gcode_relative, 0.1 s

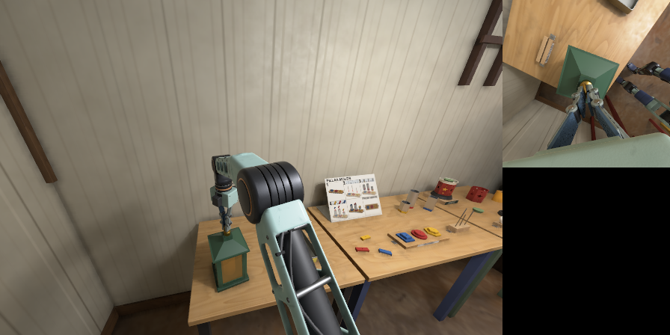R 580 242 288, 0 0 -100, -55 -83 0, 5. Base. Camera 13 136 783, 93 0 -37, 0 -100 0

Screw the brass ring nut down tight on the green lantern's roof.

G91 G1 X0.0 Y0.0 Z0.0 A0.0 B0.0 C-4.2 S0.4
